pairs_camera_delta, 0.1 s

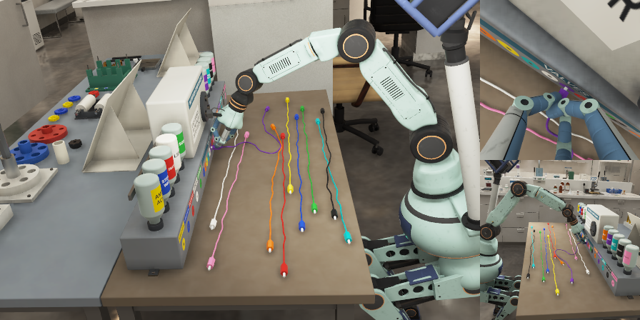R -76 -54 1627, -43 77 47, -3 -53 85, 6, tips 0 -6 144, -11 -6 126, -5 14 148. Base. Camera 767, -9 -88 -47

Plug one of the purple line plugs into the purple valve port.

position x=-4 y=+0 z=+0 rotation rx=+0.0 ry=+0.8 rz=-1.5 grip=-6 thumb thumb_x=+0 thumb_y=+13 thumb_z=-8 index index_x=+1 index_y=+0 index_z=+1 middle middle_x=+8 middle_y=-16 middle_z=-7 | base forward=+0 left=+0 turn_left=+0.0
